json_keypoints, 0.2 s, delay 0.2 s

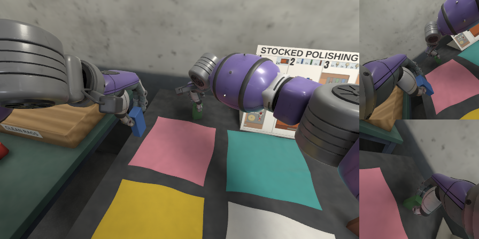R 700 36 66, 9 -19 -98, 91 41 0, 30, tips 15 25 124, 24 70 126, 6 69 125, -10 40 66. L 453 165 212, 21 -2 -98, -97 9 -21, 30, tips 15 -23 124, 25 -68 126, 6 -68 125, -10 -43 56. Base. Head 10 42. Camera 182 15 455, 73 13 -67, 17 -98 0
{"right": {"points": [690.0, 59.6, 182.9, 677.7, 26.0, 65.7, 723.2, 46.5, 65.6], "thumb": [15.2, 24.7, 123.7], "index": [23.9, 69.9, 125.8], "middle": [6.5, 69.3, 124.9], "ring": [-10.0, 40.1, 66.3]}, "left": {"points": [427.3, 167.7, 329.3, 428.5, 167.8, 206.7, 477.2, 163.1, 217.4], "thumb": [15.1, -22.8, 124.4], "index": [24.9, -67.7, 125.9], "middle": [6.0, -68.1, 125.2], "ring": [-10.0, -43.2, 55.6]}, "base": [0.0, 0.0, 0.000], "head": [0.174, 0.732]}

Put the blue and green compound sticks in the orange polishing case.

{"right": {"points": [690.0, 59.3, 183.1, 682.0, 27.7, 65.9, 718.7, 44.2, 65.8], "thumb": [15.2, 29.1, 124.5], "index": [23.8, 62.0, 125.9], "middle": [6.5, 64.6, 125.4], "ring": [-9.9, 40.1, 66.7]}, "left": {"points": [427.2, 167.6, 329.5, 435.7, 167.0, 208.5, 469.9, 163.7, 216.1], "thumb": [17.0, -41.9, 119.6], "index": [23.5, -57.9, 123.6], "middle": [6.2, -59.6, 122.4], "ring": [-10.0, -43.2, 55.5]}, "base": [-0.4, 0.0, 0.000]}
